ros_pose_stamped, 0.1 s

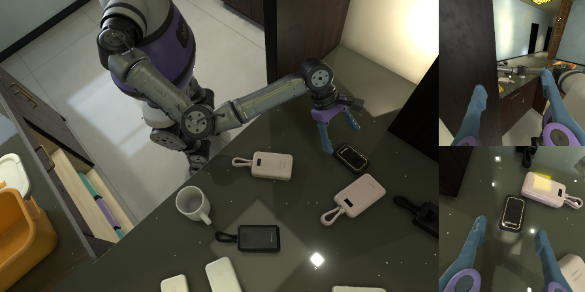R 678 -457 67, 38 -43 -82, -75 -66 0, 90. L 368 90 413, 5 -100 -7, -96 -7 29, 100. Camera 493 -851 824, -19 44 -88, 98 6 -18
right_pose: {position: {x: 0.6783, y: -0.4570, z: 0.0668}, orientation: {x: 0.869, y: -0.393, z: 0.276, w: 0.124}}
right_gripper: {position: 0.0897}
left_pose: {position: {x: 0.3681, y: 0.0902, z: 0.4126}, orientation: {x: 0.598, y: -0.422, z: 0.421, w: 0.536}}
left_gripper: {position: 0.1000}

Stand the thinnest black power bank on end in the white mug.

right_pose: {position: {x: 0.6803, y: -0.4581, z: 0.0638}, orientation: {x: 0.867, y: -0.396, z: 0.275, w: 0.125}}
left_pose: {position: {x: 0.3677, y: 0.0901, z: 0.4127}, orientation: {x: 0.597, y: -0.422, z: 0.421, w: 0.537}}
